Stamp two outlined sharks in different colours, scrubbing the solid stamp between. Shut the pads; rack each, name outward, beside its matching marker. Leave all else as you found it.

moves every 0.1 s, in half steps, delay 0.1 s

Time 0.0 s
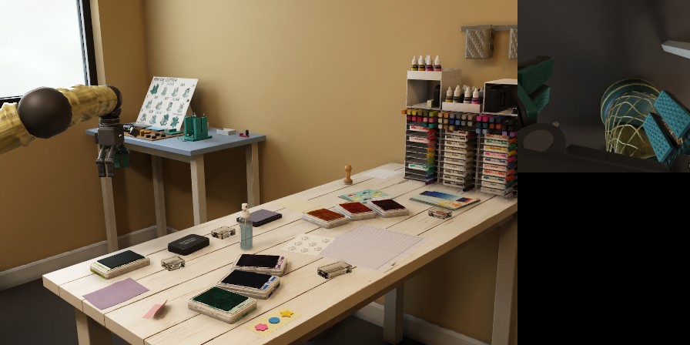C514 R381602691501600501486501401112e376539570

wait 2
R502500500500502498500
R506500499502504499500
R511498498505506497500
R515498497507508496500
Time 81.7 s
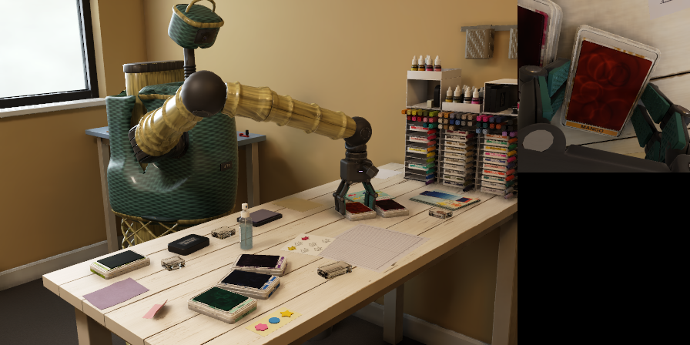C514 R567628659499600500404499473084e462536612

R493472496500500500490
R482448491e468478494
R448454475e439484479
R418484457e412496464
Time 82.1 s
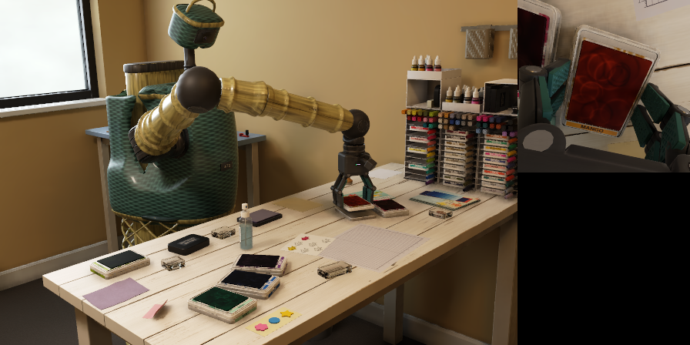C514 R561621657500600500404500473083e455533610

R402498447e396502460
R403502452e397506465
R421514462e420510474
R445530472e449516481
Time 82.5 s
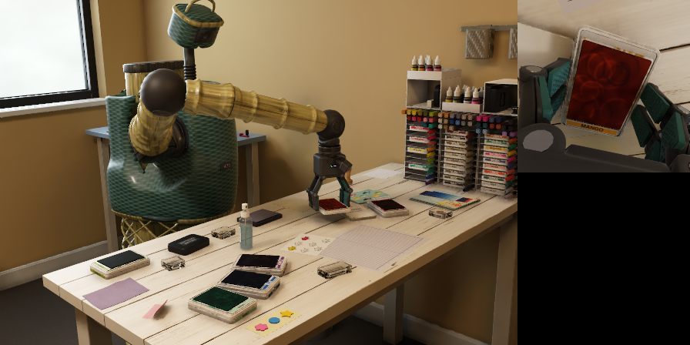C514 R542621646500600500404500473083e434534603

R473542485e481520487
R491544496e502518492
R500530502e507514496
R501514502e504506499
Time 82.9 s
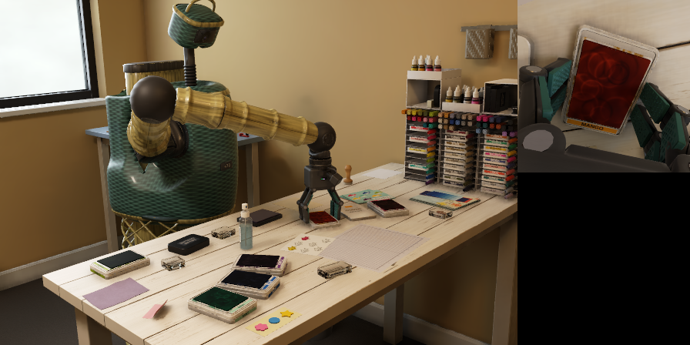C514 R539629644500600500404500473084e432538600

R500510500
hold
hold
R500510500500500502510
R500510500500500502508
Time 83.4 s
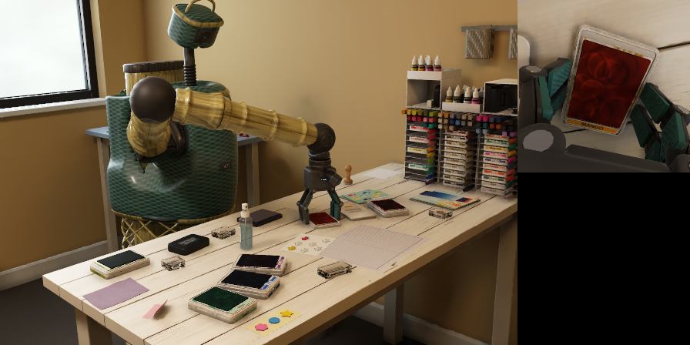C514 R539629644500600500404500473083e432538601

hold
hold
R500484502
R500462500
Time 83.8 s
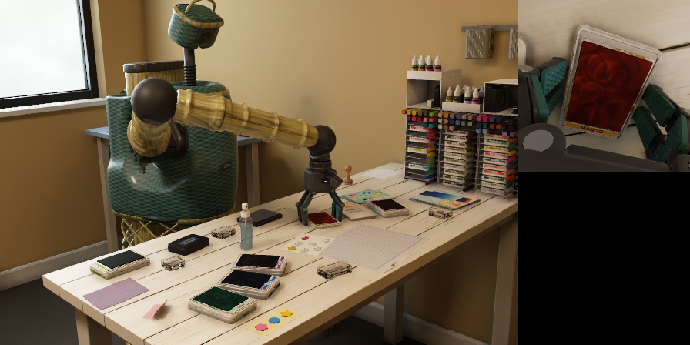C514 R539631644499600500404499473092e432538601

R515448508
R538448522e531478516
R564466534e561486521
R579484540e580492526
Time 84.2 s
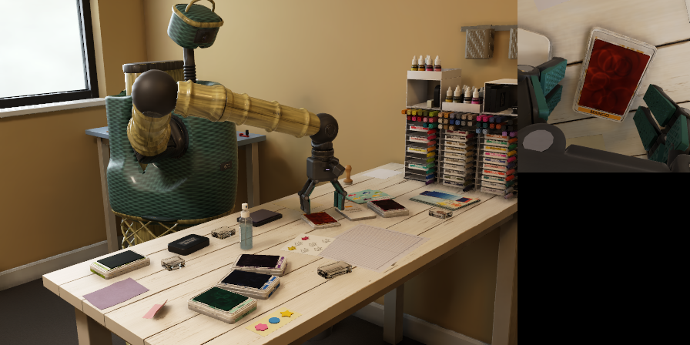C514 R542621646499600500404499473092e434533603

R584496543e587494532
R584498545e585496533
R571500538e571500530
R551500527e549500520
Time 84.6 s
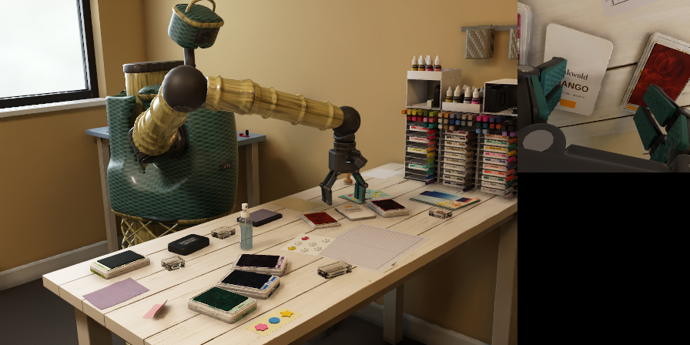C514 R561619657499600500404499473092e456532611

R529498515e526498512
Re509500504
hold
R500500500
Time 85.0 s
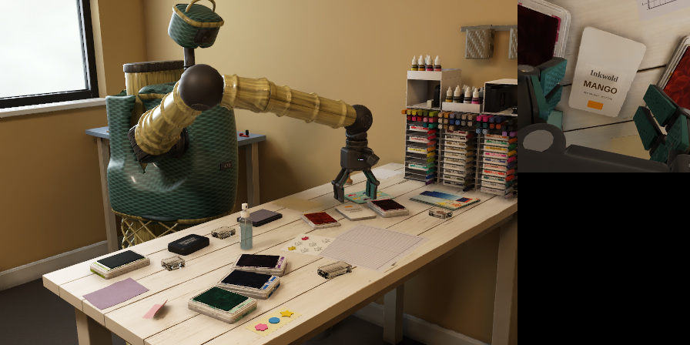C514 R567619659499600500404499473092e460532613

hold
hold
R498514500500498498500
R499530498
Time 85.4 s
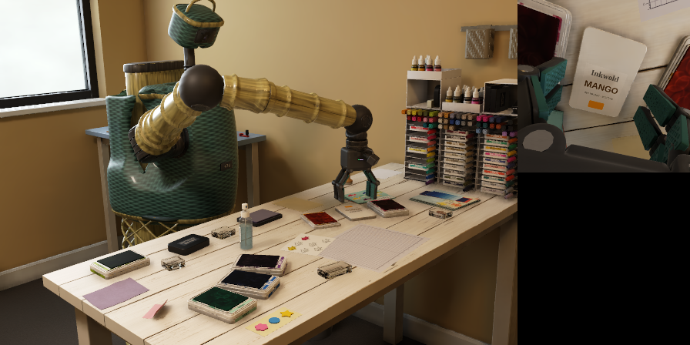C514 R567619659499600500404499473092e460532613

R500536498
R500532500e505518495
R500528500
R498524500
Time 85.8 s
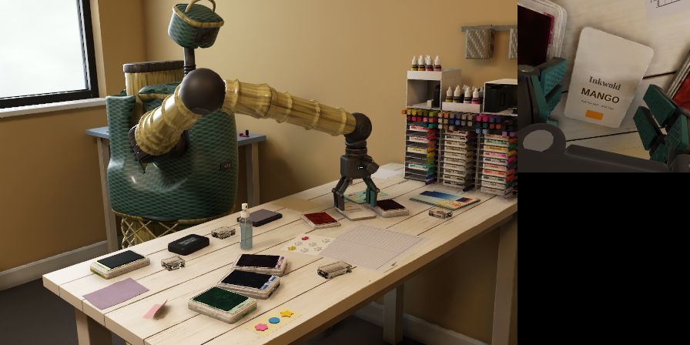C514 R567626659500600500404500472092e461535612

R500516500
R500510502
hold
hold
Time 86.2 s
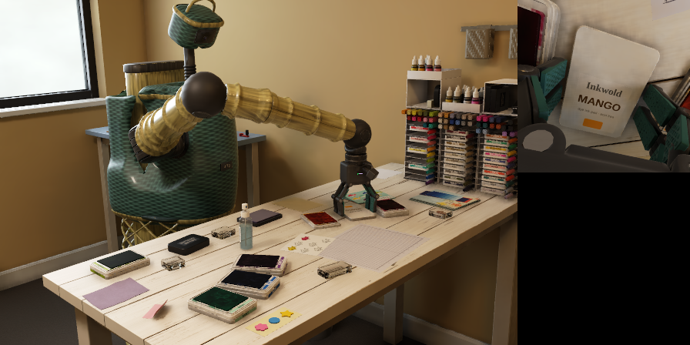C514 R566630659500600500404500472092e462537612

R500498500500500500480
R502498500
R502500500
hold
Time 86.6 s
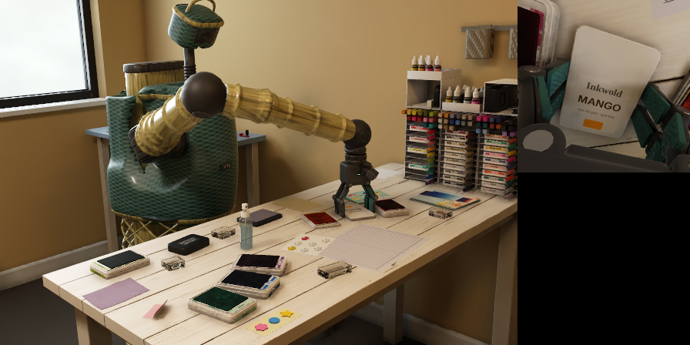C514 R567630659500600500404500472083e462537612

hold
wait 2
R500474500e492492498
R493452496e480482497
R464456481e452480486
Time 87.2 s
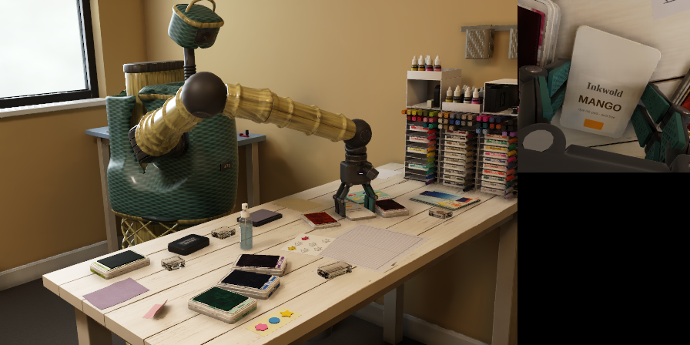C514 R567626659500600500404500472083e460535612

R432478467e423490471
R414492456e408500463
R412496456500500500500e405502467
R417500459e410502472
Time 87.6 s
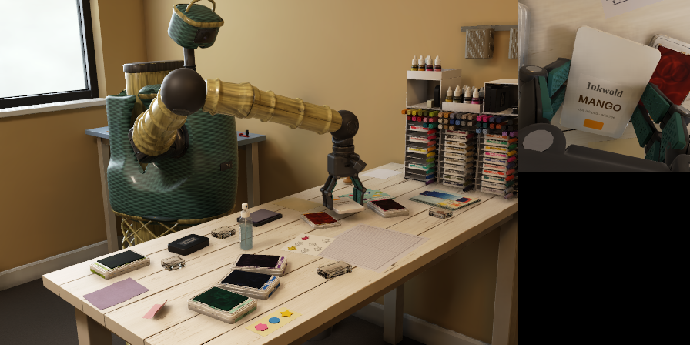C514 R554622653501600500404501472083e447534607

R427504464e421506477
R451514474
R474526488
R492520498
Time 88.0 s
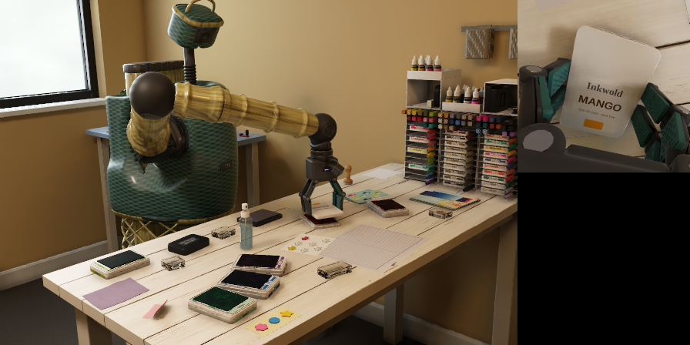C514 R539623645501600500404501472083e431535601

R500506500500502500500
hold
R500500500
hold
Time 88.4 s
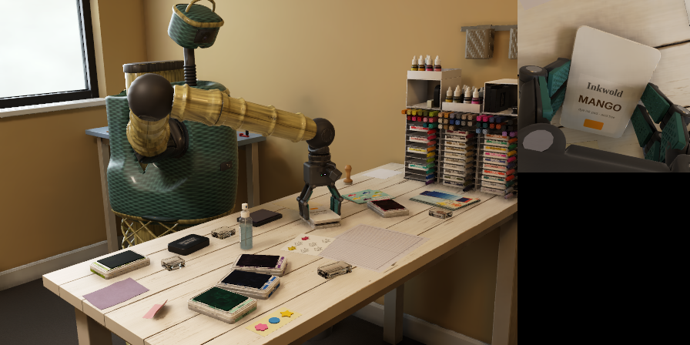C514 R538626644501600500404501473083e430536601

hold
R501504502
R501510504502498500500
R501510504
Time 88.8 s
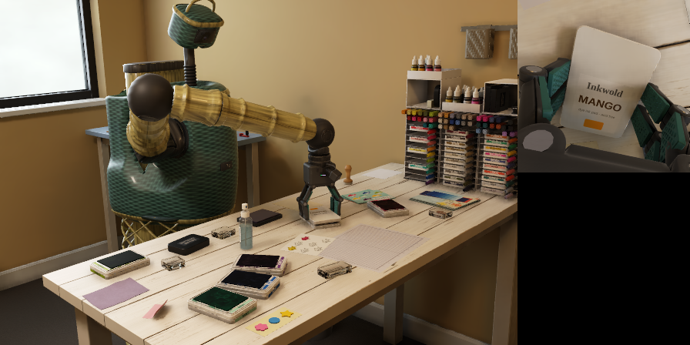C514 R539627644501600500404501473083e431536601

R500508502500500500500
R500506500
R500508500
R500514500
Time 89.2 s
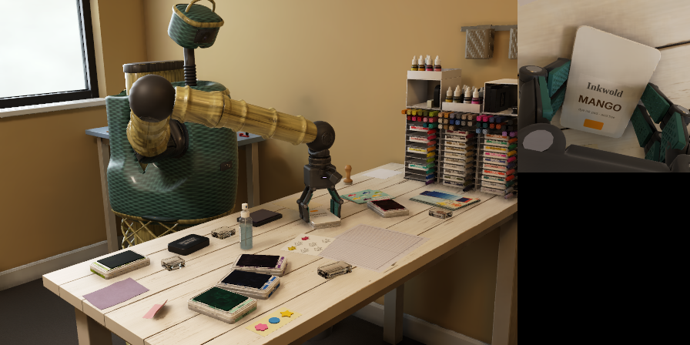C514 R539628645501600500404501472083e431536601

R500520500
R500520500
Re499516494
hold
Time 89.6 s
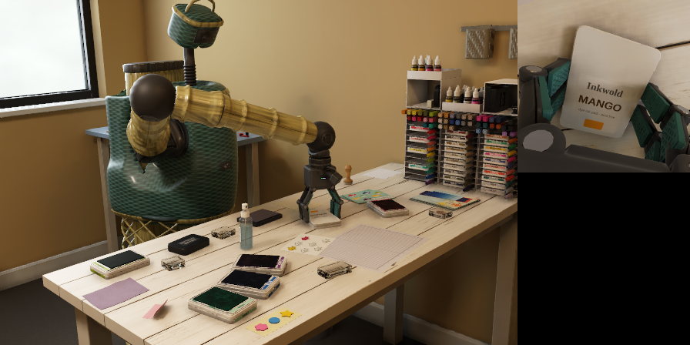C514 R539628645500600500404500472083e432536601

hold
R500510500500500500511
R500502502
R499498504493500496500
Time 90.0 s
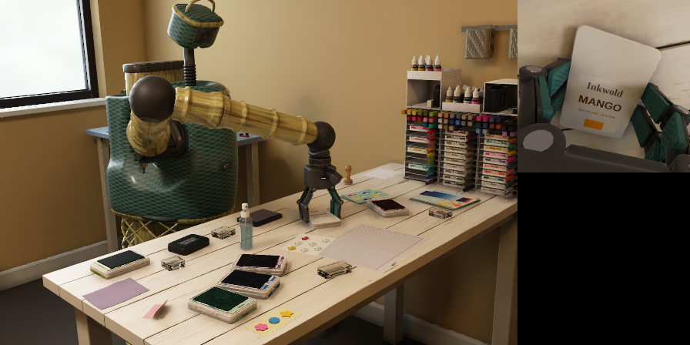C514 R539628644500600500404500472085e432537601

R498490508485500494500
R497492514475500492500
R496494516471500491500e520464521
R496494516469500492500e523464522
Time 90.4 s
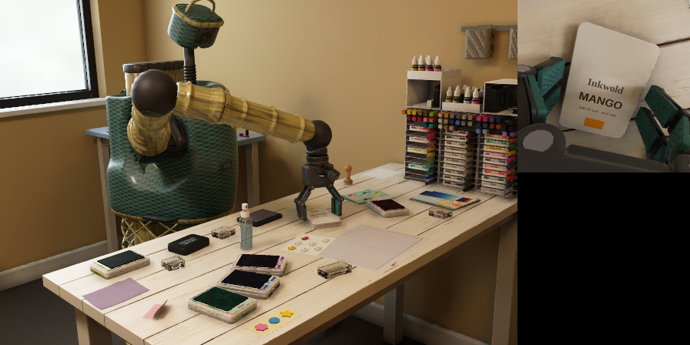C514 R538628646504599490404501472095e433532603

R496494516467500492500e531462526
R496494516467500492500
R496494516469500492500
R494496515469500492500
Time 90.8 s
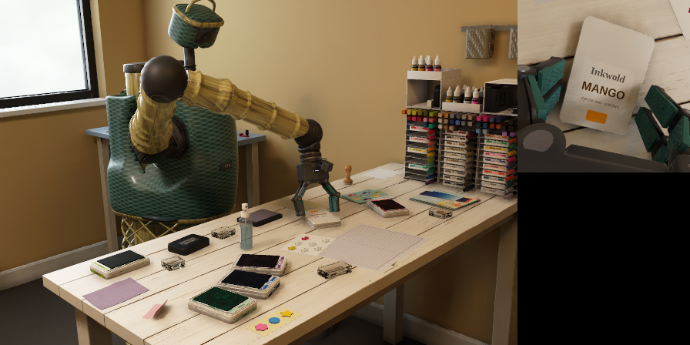C514 R537626650511593465404500472095e441522610

R497494514471500493500
R497496512477500494500
R498496508484500496500
hold
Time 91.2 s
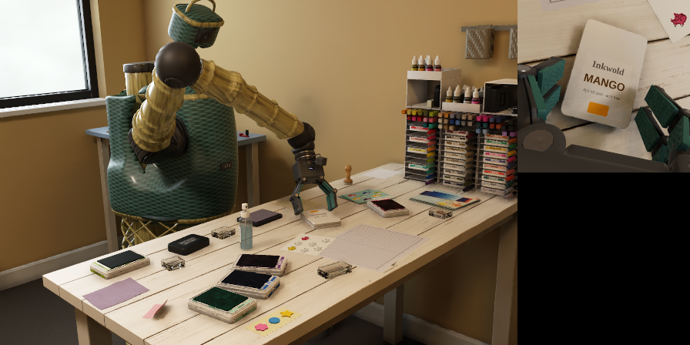C514 R536626652515584448404500472095e448516616

R500500502498500500500
hold
hold
hold
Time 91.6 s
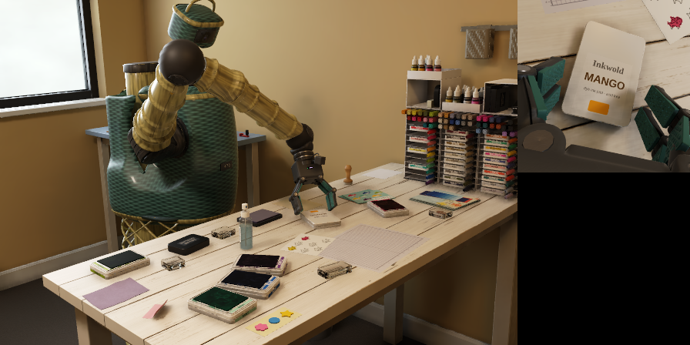C514 R536625652516583446404501472095e448516617

R500504502
R500506502498500500500
R500506502
R500504502
hold
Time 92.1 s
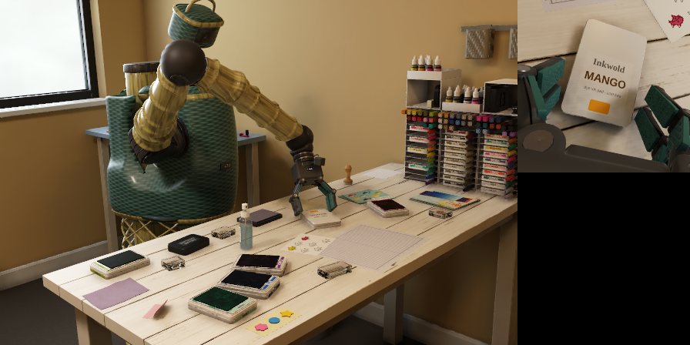C514 R536627653516582446404500472095e449516617

hold
R500500500500500500477
hold
hold
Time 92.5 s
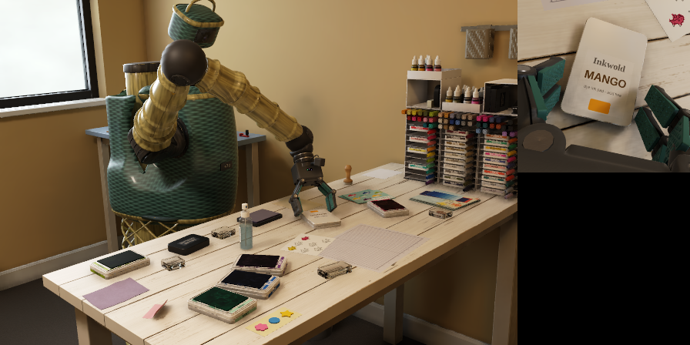C514 R536627653516582446404500472089e449516617

hold
R500496502e495504495
R501470502e484492498
R505442503500498500500e476474506
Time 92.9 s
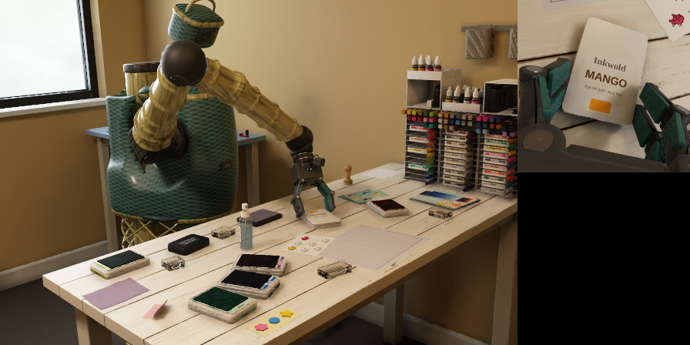C514 R536626653516582446404500472083e448516617

R517440514500488498500e481472512
R530454528499476498500e493480513
R540470537497466497500e503488511
R546474540497462497500e508492510
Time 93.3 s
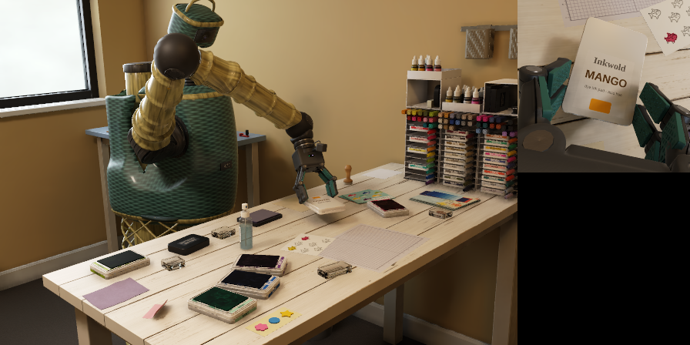C514 R541615657523582448408501461083e446511619

R547476542497462497500e510494509
R549478543497462495500e511496507
R549478545497462495500e509498504
R549480545497460495500e508502502
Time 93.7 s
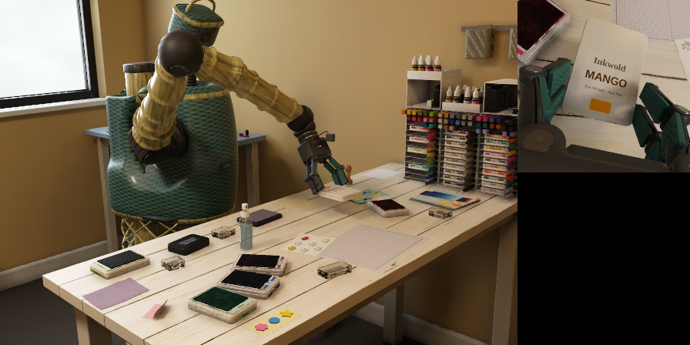C514 R550611665537580453420501440083e448510621

R549480545499460496500e508504502
R549480543499462496500e508504502
R549482543497462497500e510506500
R549484543497460495500
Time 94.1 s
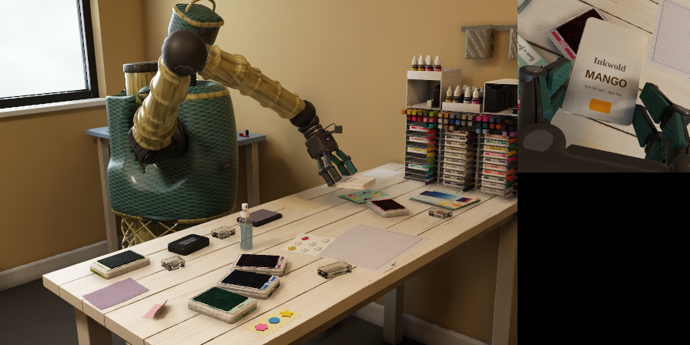C514 R560606674550579464441501420083e450510622

R547484544497460495500
R547484544499462496500
R549486545499462496500
R549488545499460496500e516518494
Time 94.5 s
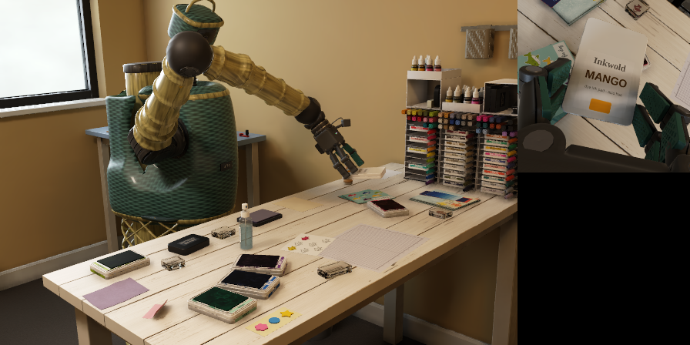C514 R570603684560577478466500406083e453511622

R547488542501462494500
R547490544503462495500
R547492544501460494500
R547494544501460494500
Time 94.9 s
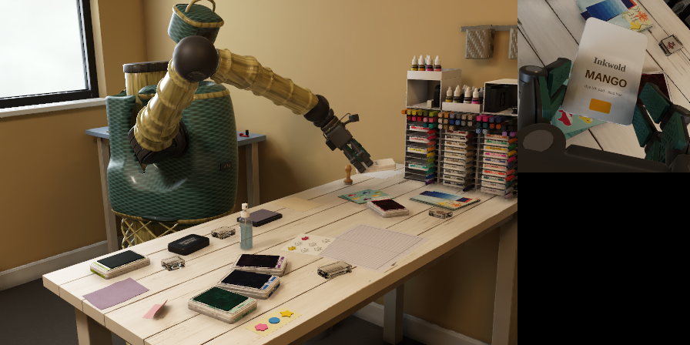C514 R581600695567575499497501400083e458515622

R547496544503462495500e528528496
R549498545503462495500e532532495
R547500544501462494500e533532498
R547502544501462494500e538538497
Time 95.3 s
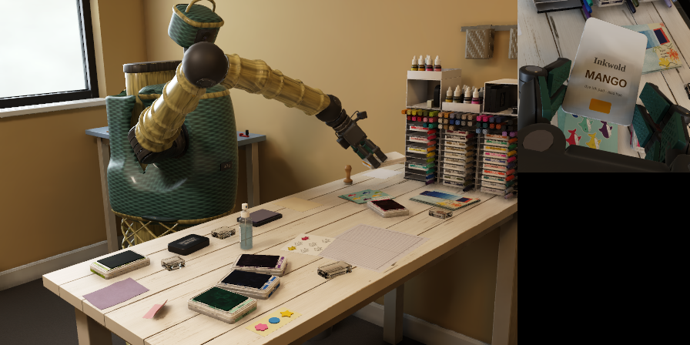C514 R591600704566573518526501403083e465521622

R547502544503462495500e541550493
R547502542503462495500e544566490
R543502541501462494500e543582484
R542504539501462494500
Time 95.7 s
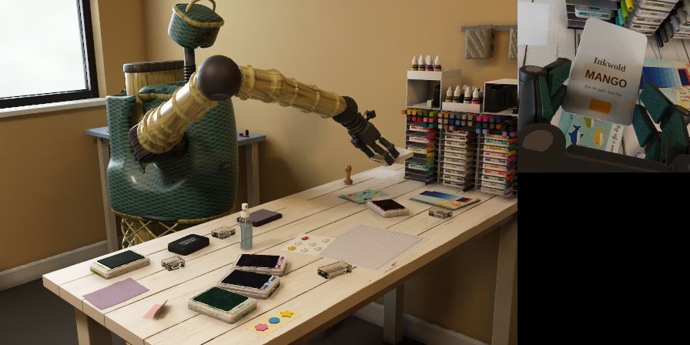C514 R600600713562571535549501413083e472529622

R537502536503468495500
R533502533503474497500
R539500536
R545500544500496498500e548516532
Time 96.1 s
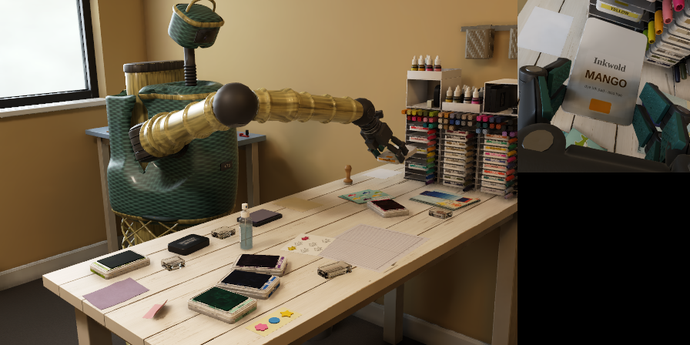C514 R608600720553569549568500427083e482546620

R541500543
R533500533
R520498517
hold
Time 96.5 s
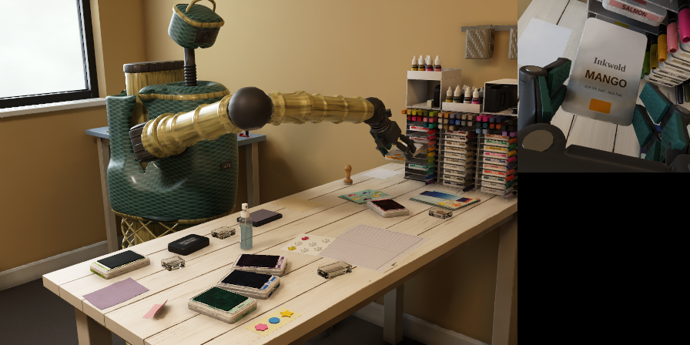C514 R616601729553569550570499428083e491548627

hold
R498498500
R501498502
R510498511
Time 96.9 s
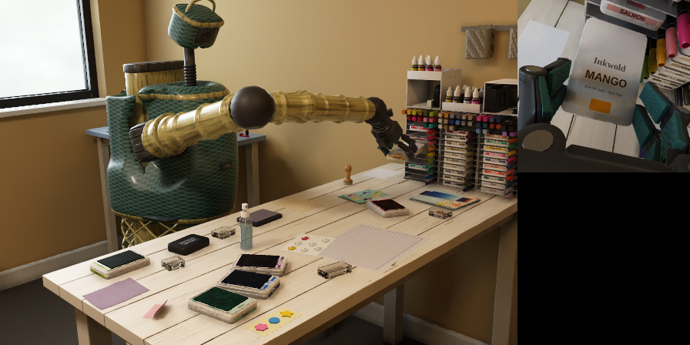C514 R617601730553568550569499428083e491548628

R518498521500502500500
R518500521
R511500513
R505502505
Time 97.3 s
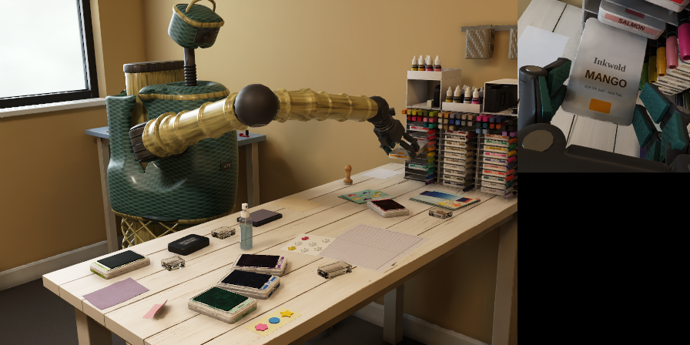C514 R620601733553569550569499428083e495547631

R502502500500500500500
R503492503492500508500e512488517
R507480506484500517500e523468539
R506478510481500518500e524464543
